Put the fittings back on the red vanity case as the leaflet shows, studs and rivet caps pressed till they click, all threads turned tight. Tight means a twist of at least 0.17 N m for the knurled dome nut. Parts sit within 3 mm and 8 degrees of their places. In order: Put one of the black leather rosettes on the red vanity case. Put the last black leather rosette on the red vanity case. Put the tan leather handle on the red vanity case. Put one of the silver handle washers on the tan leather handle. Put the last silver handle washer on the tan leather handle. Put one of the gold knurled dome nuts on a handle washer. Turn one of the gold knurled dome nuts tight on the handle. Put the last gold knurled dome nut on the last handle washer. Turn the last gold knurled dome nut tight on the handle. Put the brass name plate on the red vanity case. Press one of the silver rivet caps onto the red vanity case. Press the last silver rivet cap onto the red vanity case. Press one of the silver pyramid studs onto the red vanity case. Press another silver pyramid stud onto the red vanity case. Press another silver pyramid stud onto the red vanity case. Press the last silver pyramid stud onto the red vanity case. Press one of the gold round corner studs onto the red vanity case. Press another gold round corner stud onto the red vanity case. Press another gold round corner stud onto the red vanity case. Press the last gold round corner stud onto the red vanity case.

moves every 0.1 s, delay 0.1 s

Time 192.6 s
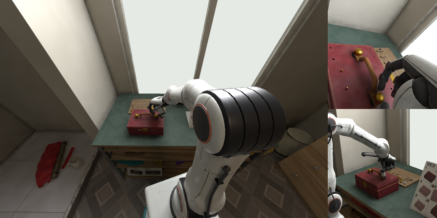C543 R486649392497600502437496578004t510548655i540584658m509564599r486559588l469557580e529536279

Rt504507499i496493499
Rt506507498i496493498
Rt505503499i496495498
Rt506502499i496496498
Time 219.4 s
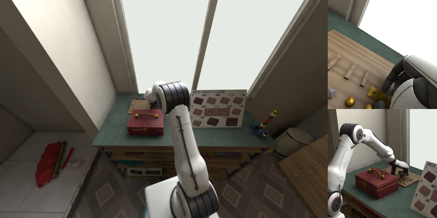C543 R472678441496600503509498600010t524544654i525589656m509562605r486557594l469556585e509559325

Ri500495500
Rt500502500
Rt500500499i500498499r500500499l501500499
Rt501504498i501495498m500500496r500501496l501500496
Rt501507496i501492496r500500496
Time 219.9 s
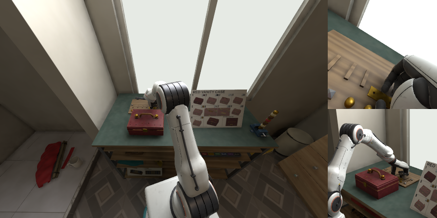C543 R472678441496600503509497600008t524545654i525586656m509562604r486557592l470556584e509559325

Rm500500495r500500496l501501496
Rt501509497i502491497m500500495r500500496l501501496
Ri502491496r500500496
Rm500500496r500501496l500501497
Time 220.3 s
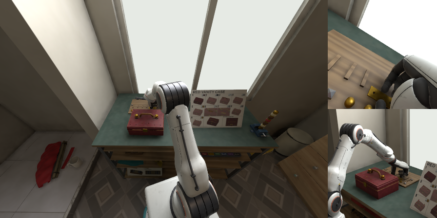C543 R472678441496600503509497600007t525545654i526586657m509562597r486557587l470557578e509559325

Rm500500496r500501496l500501497
hold
Rm500500496r499501496l500501497
Rm500501496l500501497
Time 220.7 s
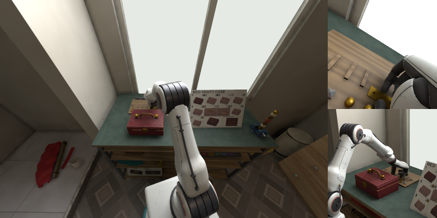C543 R472678441496600503509497600007t525545654i526586657m509562593r486558583l470558575e509559325

R501497499
R500490499m500501498r500502498
R500480499
R501467499502499500500
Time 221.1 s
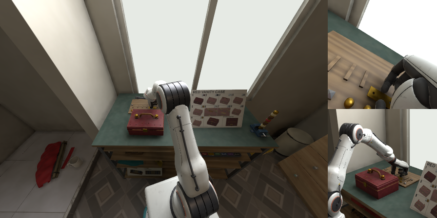C543 R472674441496600503509498600008t525545655i526586656m509564589r486560580l469559573e510558323

R501456497503499500500
R500451491503499500500
R498454482503499500500
R497464468503499500500
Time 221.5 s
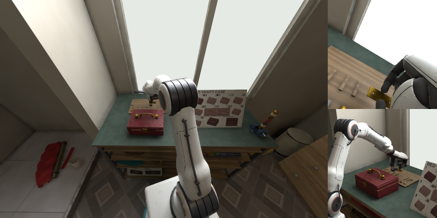C543 R472655438495600508508492599008t525545655i526586656m509564589r486560580l469559573e513550312

R496474456503499500500
R496483450503498500500
R495488449502498500500
R495490447502499500500
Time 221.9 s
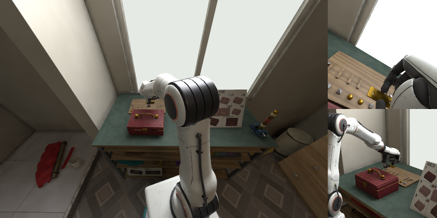C543 R470645418495599514506486599008t525545655i526586656m509564589r486560580l469559573e518540293

R495491447502499499500
R495491448502499499500
R495490447502499500500
R495490447502498500500
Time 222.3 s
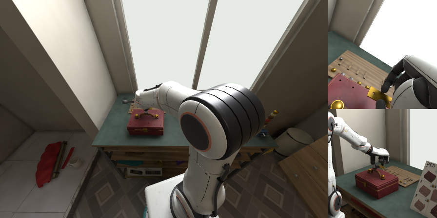C543 R468641396495598520505480598008t525545655i526586656m509564589r486560580l469559573e526536275

R496493449501498500500
R497504455501499500500
R497516463501499500500
R498526478500499499500
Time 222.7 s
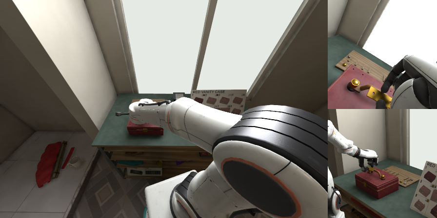C543 R467641377494597525503475597008t525545655i526586656m509564589r486560580l469559573e535536263

R499528493500499500500
R500524498499499500500
R501516499
hold
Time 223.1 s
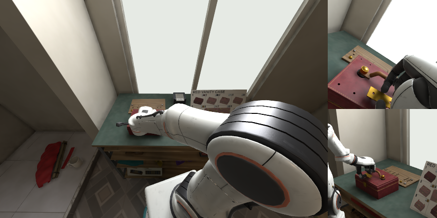C543 R466651375495597525502475597008t525545655i526586656m509564589r486560580l469559573e532536267

R501502500
hold
hold
hold
R503499501500500502500
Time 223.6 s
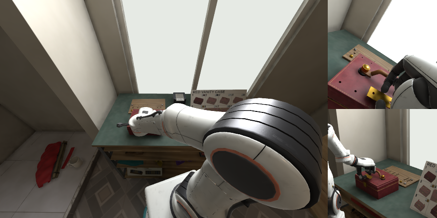C543 R467652375494597525502475597008t525545655i526586656m509564589r486560580l469559573e532536268

R504500502
R504500501500500502500
R502501500
R501502500
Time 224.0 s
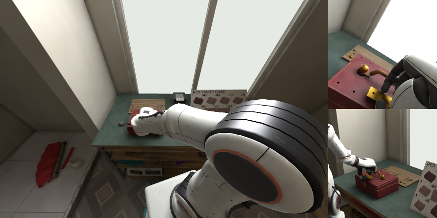C543 R467652375492597525502475597008t525545655i526586656m509564589r486560580l469559573e532536267

R500504500
R501505500
R501504500
R501502500
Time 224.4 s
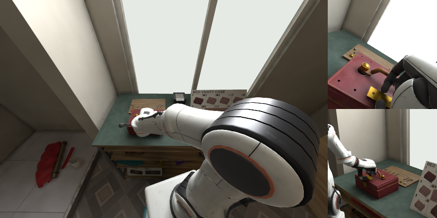C543 R467654376492597525502475597008t525545655i526586656m509564589r486560580l469559573e531536268

hold
hold
R501500498t501507497i501494497
R501499496t500502499i500498499
R500497496t500499500i500501500
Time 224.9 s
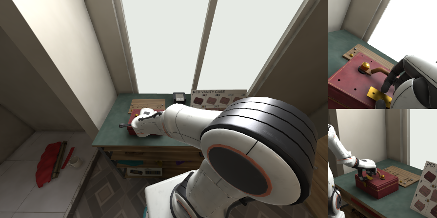C543 R467654375492597525502475597008t525546655i526587657m509564589r486560580l469559573e531536268

R500493496t500497500
R501486497t500496501i500501499
R501479500t500503500i500499499m499498516r500497514l501496512
R497471508499500499500t500504499i500497499
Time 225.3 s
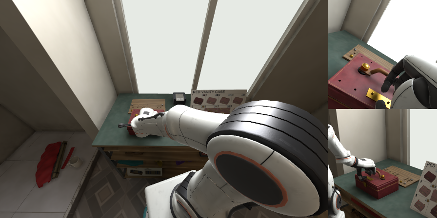C543 R467650374492596525503475597011t525543655i525588656m509563590r486560580l469559573e534536265

R492467516497500497500t500503500i500498500
R484480528496500497500t500502499m500501503
R478498539496500497500t500504498i500496498m500501497r500501497l500501497
R475509545497500497500t500499500i499500500m500500501r500500501l500501500
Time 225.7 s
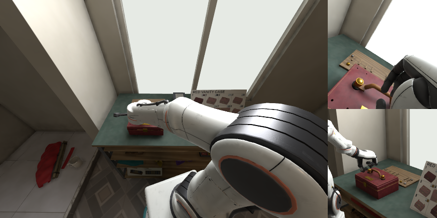C543 R462640383495598521502479598005t525548654i525587656m509562605r486557593l470555584e528536272

R475511546498500497500t500501500i500497499m500500499r500500499l500500499
R476511545498500498500t500499502i500500501m500500503r500500502l501500502
R476510544498500498500t500502500i500498499m500501500r499500500l501500500
R475510545499500498500t500499501i500501501m500501502r500500501l500500501
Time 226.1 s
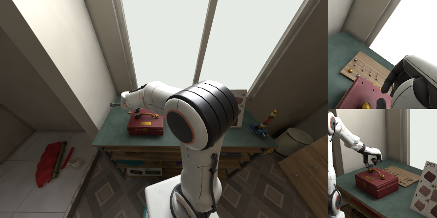C543 R451645402500599515501485599003t525549654i525585656m509561604r486557593l470556584e512541291

R476510545499500498500t500499500i500500501
R476511545499500498500i500500501m500500501
R476511545499500498500
R476511545498500497500l501500500
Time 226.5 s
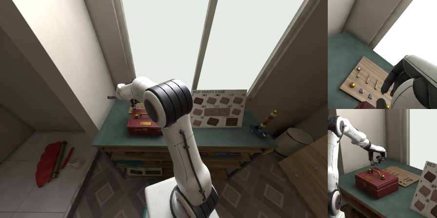C543 R439650421505599510500490600004t525548654i525586657m509562605r486557593l469556584e499552309

R476510544499500497500
R478510541499500498500
R480509538499500499500
R483513534500500499500
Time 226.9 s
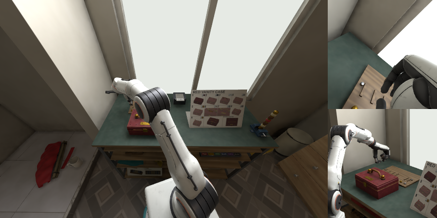C543 R429655439510599505500495600004t525548654i525585657m509562605r486557593l470556584e488571325

R486523529500500498500
R490529522499500498500
R495531512
R499526504501500500500
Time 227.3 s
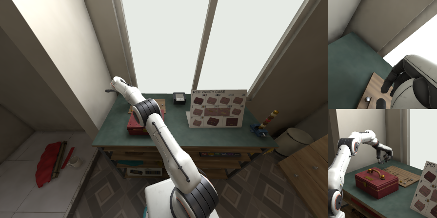C543 R423665449513599501499499600004t525548654i525585657m509562605r486557593l470556584e482590334

R501518500501500500500
R501511500
R501505500
hold
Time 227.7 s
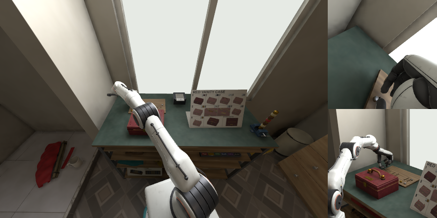C543 R422673450513599502499499600004t525548654i525585657m509562605r486557593l470556584e481592334

hold
hold
hold
R501500499500499499500
R501502499
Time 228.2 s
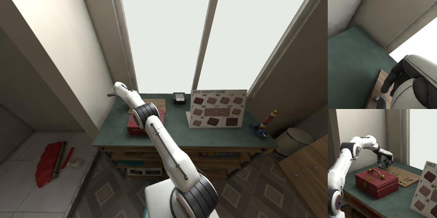C543 R422673450514599502499498600004t525548654i525585657m509562605r486557593l470556584e481592334

R501504499501500499500
R501504499
R501504499
R502504499
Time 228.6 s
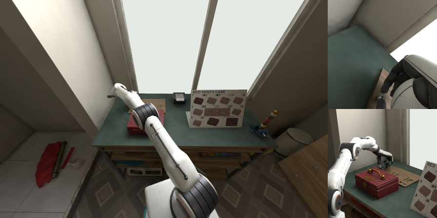C543 R422675450515599503499497600004t525548654i525585657m509562605r486557593l470556584e481593334

hold
hold
hold
R501499499t500503501i500497500
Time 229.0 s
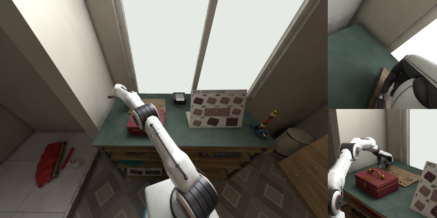C543 R422676450515599503499497600004t525548654i525585657m509562605r486557593l470556584e481593334

Rt500505501i501495500
Rt500505500i501494500
Rt500504500i501494500
Rt500503500i500494500
